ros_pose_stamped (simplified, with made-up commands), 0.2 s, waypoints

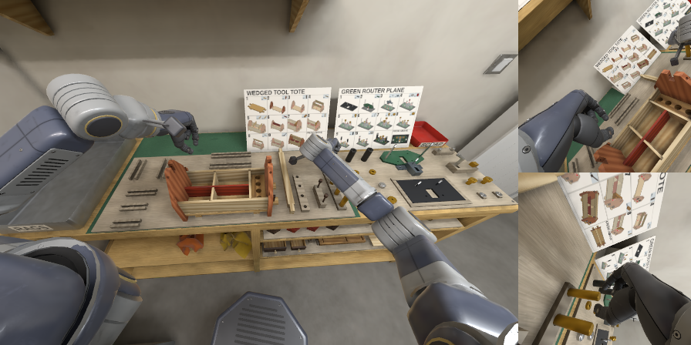R 669 -214 111, 6 -66 -74, 100 4 5, 18, tips 15 24 124, 15 70 125, 7 44 75, -10 40 66, -21 39 59. L 448 250 312, 18 -2 -98, -98 13 -18, 5, tips 15 -32 124, 16 -62 126, 6 -43 74, -10 -41 66, -21 -39 60. Base. Head 9 49. Camera 111 13 622, 65 10 -75, 15 -99 0
right_pose: {position: {x: 0.6694, y: -0.2140, z: 0.1114}, orientation: {x: 0.653, y: 0.668, z: -0.230, w: 0.274}}
right_gripper: {position: 0.0182}
right_thumb: {thumb_x: 0.0150, thumb_y: 0.0237, thumb_z: 0.1240}
right_index: {index_x: 0.0149, index_y: 0.0703, index_z: 0.1253}
right_middle: {middle_x: 0.0067, middle_y: 0.0435, middle_z: 0.0746}
right_ring: {ring_x: -0.0099, ring_y: 0.0399, ring_z: 0.0658}
right_little: {little_x: -0.0215, little_y: 0.0392, little_z: 0.0594}
left_pose: {position: {x: 0.4480, y: 0.2500, z: 0.3124}, orientation: {x: -0.655, y: 0.750, z: -0.065, w: 0.060}}
left_gripper: {position: 0.0052}
left_thumb: {thumb_x: 0.0153, thumb_y: -0.0324, thumb_z: 0.1243}
left_index: {index_x: 0.0155, index_y: -0.0618, index_z: 0.1257}
left_middle: {middle_x: 0.0063, middle_y: -0.0435, middle_z: 0.0742}
left_ring: {ring_x: -0.0100, ring_y: -0.0406, ring_z: 0.0658}
left_little: {little_x: -0.0213, little_y: -0.0389, little_z: 0.0595}
base: {forward: 0.0000, left: 0.0000, turn_left: 0.000}
head: {pan: 0.151, tilt: 0.850}

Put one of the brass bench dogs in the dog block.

right_pose: {position: {x: 0.6691, y: -0.2145, z: 0.0996}, orientation: {x: 0.653, y: 0.668, z: -0.230, w: 0.274}}
right_thumb: {thumb_x: 0.0151, thumb_y: 0.0235, thumb_z: 0.1241}
right_index: {index_x: 0.0148, index_y: 0.0698, index_z: 0.1253}
right_middle: {middle_x: 0.0066, middle_y: 0.0430, middle_z: 0.0741}
right_little: {little_x: -0.0213, little_y: 0.0392, little_z: 0.0591}
left_pose: {position: {x: 0.4481, y: 0.2500, z: 0.3125}, orientation: {x: -0.655, y: 0.750, z: -0.065, w: 0.060}}
left_gripper: {position: 0.0056}
left_thumb: {thumb_x: 0.0147, thumb_y: -0.0321, thumb_z: 0.1244}
left_index: {index_x: 0.0154, index_y: -0.0612, index_z: 0.1255}
left_middle: {middle_x: 0.0063, middle_y: -0.0438, middle_z: 0.0740}
left_ring: {ring_x: -0.0099, ring_y: -0.0404, ring_z: 0.0651}
left_little: {little_x: -0.0214, little_y: -0.0393, little_z: 0.0591}
base: {forward: -0.0001, left: 0.0000, turn_left: 0.000}
